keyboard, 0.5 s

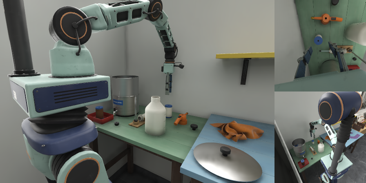R 212 195 974, -1 100 0, -39 -1 -92, 70. Base. Camera 388, 0 20 98, 100 1 0

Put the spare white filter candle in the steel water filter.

> d7 f56 w4
